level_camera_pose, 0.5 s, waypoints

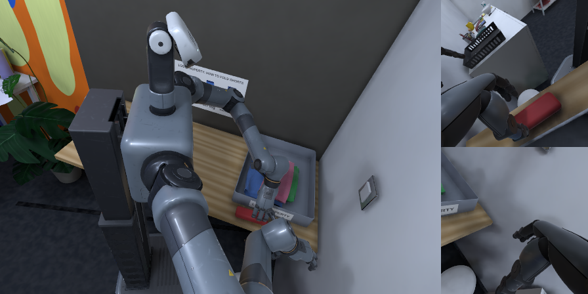R 344 772 314, 0 100 0, 100 0 3, 96, tips 17 -13 122, 29 102 125, 6 107 125, -18 107 121. L 278 849 544, 7 98 18, 26 -19 95, 62, tips 17 -7 124, 27 -86 125, 6 -86 125, -16 -87 121. Base. Camera 954, 9 69 72, 99 -14 0
R586693329500600500600500503096t500500500i500500500m500500500r500500500 L569712386507598518526481595062t500500500i500500500m500500500r500500500 B500500500

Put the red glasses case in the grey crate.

Ri501504499r501500500 L569731387507598518526481595062
